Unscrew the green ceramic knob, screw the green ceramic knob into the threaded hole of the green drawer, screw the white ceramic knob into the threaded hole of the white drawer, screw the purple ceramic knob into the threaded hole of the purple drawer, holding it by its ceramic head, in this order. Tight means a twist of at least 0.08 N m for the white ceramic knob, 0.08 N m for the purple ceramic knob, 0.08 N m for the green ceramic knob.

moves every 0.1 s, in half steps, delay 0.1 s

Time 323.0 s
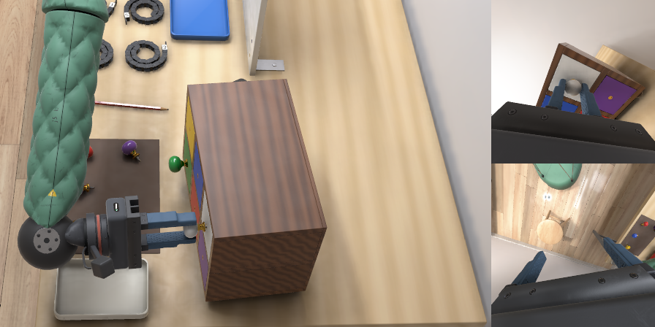C553 R356710441500600500579500562110e258662363 L510766418599500517500600499028e450697516

L500494502526500503500
hold
hold
L498496502451500492508
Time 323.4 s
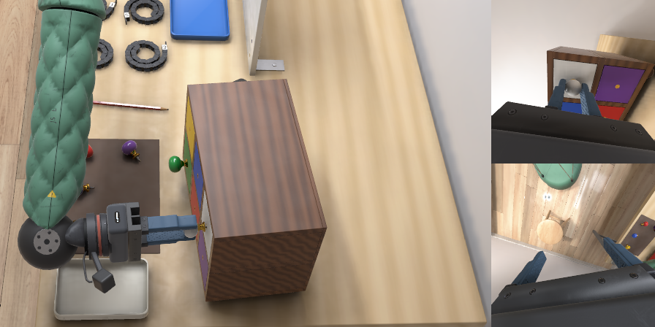C553 R356710441500600500579500562110e259662363 L510766418599500516498599511028e449695516

Re502512498 L498496500403500485500e504556509
L500496502382500480500
L498496502380500478500
L496496501382500478500
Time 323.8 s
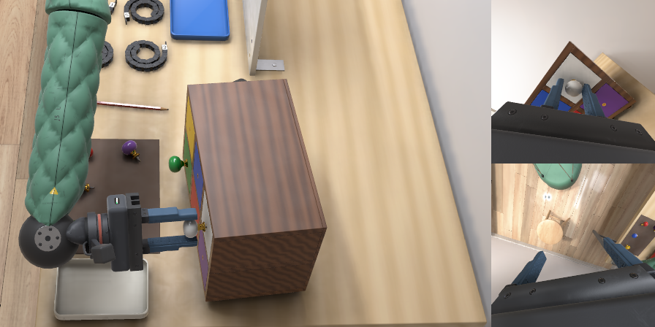C553 R356710441500600500579500562110e258663363 L510766418599501516510578438036e451705522

L496496499382500478500e498566510
L496496499384500479500
L496496501384500479500
L498498502380500480500e491566502
